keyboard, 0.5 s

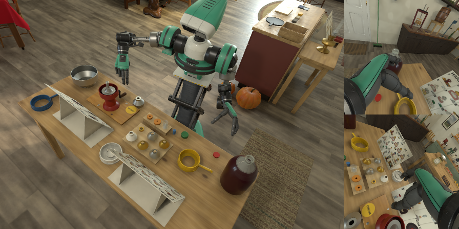R -198 802 991, 1 100 0, 5 0 -100, 82, tips 15 -1 124, 23 95 125, 6 96 125, -10 40 66, -21 39 60. L 343 842 683, -48 59 -65, -81 0 59, 96, tips 15 12 123, 21 -106 124, 4 -106 125, -13 -107 122, -28 -104 102. Base. Camera 1182, 7 74 67, 100 -9 0

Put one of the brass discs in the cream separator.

B 43 140 4.5
